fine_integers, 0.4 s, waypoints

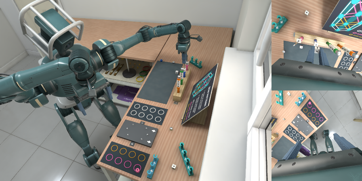R 416 -17 1100, 0 0 -100, 0 -100 0, 110. L 307 596 931, 12 -3 -99, 50 -86 9, 16. Base. Camera 955 -133 1638, -63 35 -69, 59 80 -13
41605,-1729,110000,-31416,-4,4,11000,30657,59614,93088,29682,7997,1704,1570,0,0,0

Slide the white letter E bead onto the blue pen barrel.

41606,-1733,109997,-31417,-7,10,11000,31138,59435,91080,30324,8042,137,0,-9,2,1
